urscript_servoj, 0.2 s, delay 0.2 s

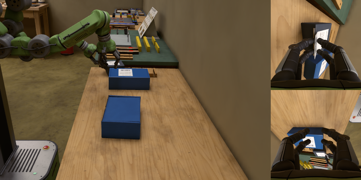R joints -2 15 63 44 139 141 -44, 623 -119 181, 18 23 -96, -98 7 -17, 32, tips 18 -24 147, 18 23 146, -18 24 146, -18 -24 147. L joints -4 -23 36 104 144 82 -9, 565 217 92, 75 16 -64, 63 13 77, 3, tips 19 10 147, 18 -9 147, -18 -10 146, -18 10 146. Torso joints 668. Base. Camera 669 -1340 603, 7 91 -42, 100 -5 4
servoj([-0.0409, 0.2660, 1.0978, 0.7602, 2.4201, 2.4680, -0.7617]) # right
rq_move(191) # right
set_thumb([0.018, -0.024, 0.147]) # right
set_index([0.018, 0.023, 0.146]) # right
set_middle([-0.018, 0.024, 0.146]) # right
set_ring([-0.018, -0.024, 0.147]) # right
servoj([-0.0680, -0.4000, 0.6329, 1.8232, 2.5080, 1.4324, -0.1537]) # left
rq_move(248) # left
set_thumb([0.019, 0.010, 0.147]) # left
set_index([0.018, -0.009, 0.147]) # left
set_middle([-0.018, -0.010, 0.146]) # left
set_ring([-0.018, 0.010, 0.146]) # left
set_torso([0.668])
set_base([0.000, 0.000, 0.0000])

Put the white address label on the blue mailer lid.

rq_move(190) # right
set_index([0.018, 0.024, 0.147]) # right
servoj([-0.0800, -0.4317, 0.5846, 1.8587, 2.5197, 1.2981, -0.0737]) # left
rq_move(255) # left
set_thumb([0.019, 0.002, 0.145]) # left
set_index([0.018, -0.002, 0.144]) # left
set_middle([-0.018, -0.001, 0.145]) # left
set_ring([-0.018, 0.003, 0.145]) # left
set_base([0.000, 0.000, 0.0001])
